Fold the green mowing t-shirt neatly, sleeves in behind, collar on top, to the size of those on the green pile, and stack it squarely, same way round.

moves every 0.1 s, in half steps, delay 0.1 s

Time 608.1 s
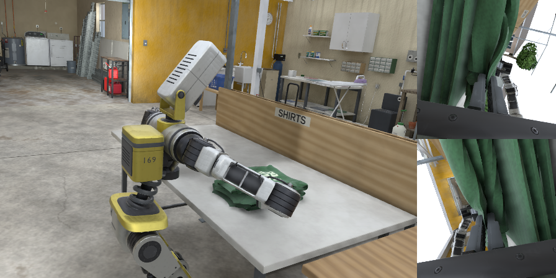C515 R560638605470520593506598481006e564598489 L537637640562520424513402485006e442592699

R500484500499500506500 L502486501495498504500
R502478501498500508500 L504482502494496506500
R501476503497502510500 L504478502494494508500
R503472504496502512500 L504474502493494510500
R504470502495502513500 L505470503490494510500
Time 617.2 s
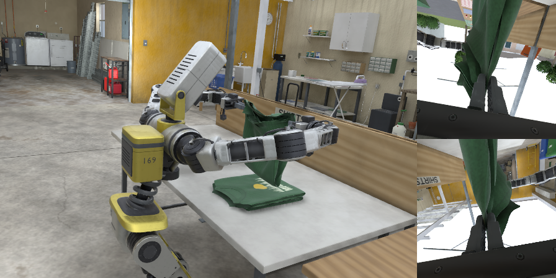C515 R589566602461506592408504460005e565558496 L552566663563506423578495563006e446563697

R477498483500496504500 L475498487496504503500
R478498486 L475498487
R478500486 L477500488497502501500
R476500485499498502500 L475500487499502502500
R476500485 L475500487
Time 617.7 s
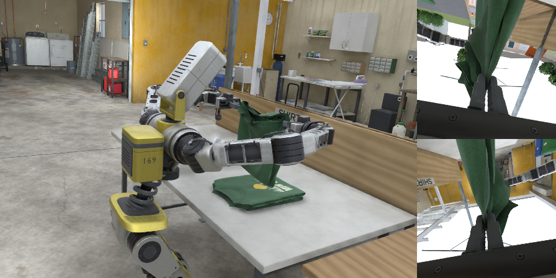C515 R582565597459505591409502458005e563560490 L545565659561505421579498561006e440565697

R478500486500498500500 L477500488500502500500
R478500486500498500500 L478500486
R478500486 L476498485499504502500
R478500486499498502500 L475498487
R478500486 L479500489
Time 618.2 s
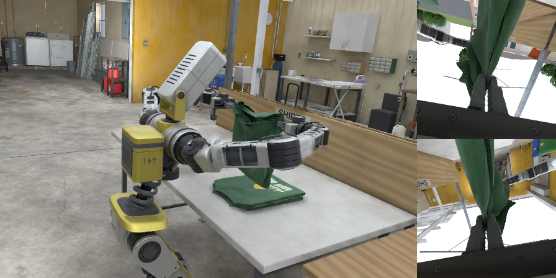C515 R576565594457505590410501457005e560561485 L539565656559505420581499559006e435567697

R480500487500496500500 L481500490
R483498489 L483500489498502499500
R484500492 L485500490
R488500493499500502500 L488500493
R492500494 L490500497
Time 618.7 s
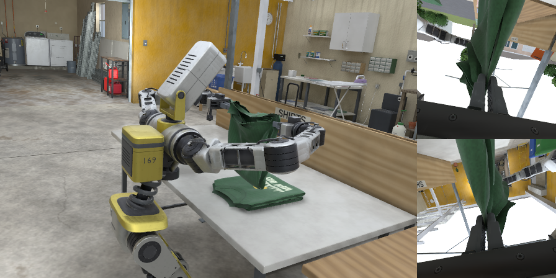C515 R572565591455505589411501455005e557563481 L534565653558505419581499559006e431570697

L495500497499500502500
R498500499
hold
hold
hold
